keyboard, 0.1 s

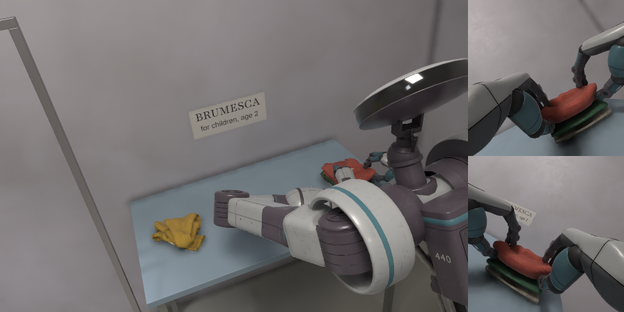R 449 952 1286, -49 67 56, -34 -74 58, 35, tips 21 31 153, 30 85 155, 6 86 154. L 319 955 1243, 1 67 75, 12 74 -66, 36, tips 22 -29 153, 30 -86 155, 6 -85 154. Base. Camera 1030, -7 53 85, 99 13 0

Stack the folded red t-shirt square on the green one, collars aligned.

R> d2 s5 L> d2 s5 x1 thumb 0 -1 0
